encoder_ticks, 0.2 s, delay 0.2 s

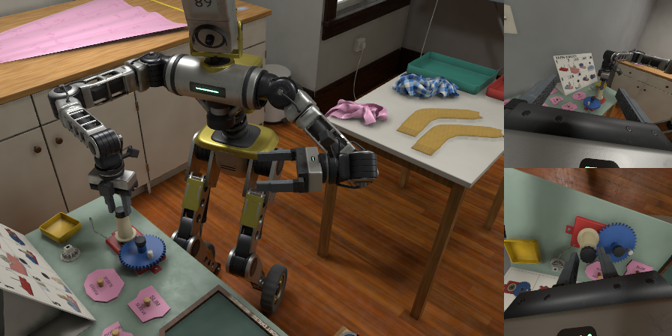R joints 89 26 -87 89 -91 93 -124, 474 -88 132, 0 0 -100, -13 99 0, 36. L joints 31 56 9 92 130 -79 126, 454 311 359, 36 -93 -7, -93 -35 -9, 110. Torso joints 339. Base. Camera 1176 589 931, -74 -31 -59, -39 92 0
3056,2342,1063,3060,1010,3107,632,36,2395,2687,2149,3095,3526,1144,3478,110,339,0,0,2048

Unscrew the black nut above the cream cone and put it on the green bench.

3049,2343,1071,3059,1005,3110,1212,36,2395,2687,2149,3095,3526,1144,3478,110,339,0,0,2048
